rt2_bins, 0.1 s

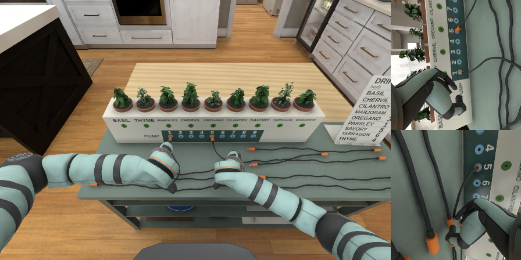R 465 -187 793, 9 -64 -77, 99 13 0, 8, tips 15 25 91, 15 54 91, 5 37 63. L 444 133 897, 29 58 -77, -89 45 0, 8, tips 14 -25 90, 15 -54 91, 5 -37 62. Base. Head 0 45. Camera 116 -1 1411, 65 0 -76, 0 -100 0

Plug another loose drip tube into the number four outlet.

0 129 128 128 128 128 129 230 128 128 128 128 128 128 128 128 128 128 128 128 128 128 128 230 128 128 128 128 128 128 128 128 128 128 128 128 128 128
